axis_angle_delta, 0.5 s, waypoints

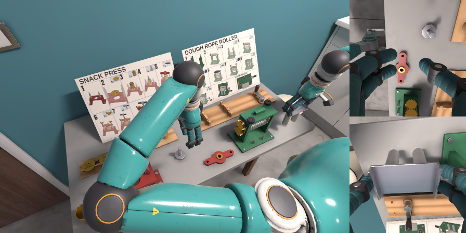R 347 -204 139, 12 -3 -99, 4 100 -2, 79, tips 0 -51 146, 12 45 147, -12 45 147. L 365 284 221, -1 0 -100, 100 0 -1, 28, tips 0 23 145, 12 -22 147, -12 -22 147. Base. Camera 54 446 726, 61 -24 -75, -41 -91 -5

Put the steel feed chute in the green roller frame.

right position: -3.9 9.3 0.0; rotation: -0.68 -0.23 0.69 2.5; gripper: 6.4; thumb: 0.0 1.9 -0.1; index: 0.0 -1.5 -0.1; middle: 0.0 -1.5 -0.1
left position: 0.0 0.0 0.0; rotation: -0.79 -0.60 0.06 0.1; gripper: 2.8; thumb: 0.0 0.1 0.0; index: 0.0 0.0 0.0; middle: 0.0 -0.1 0.0
base: 0.0 0.0 0.0
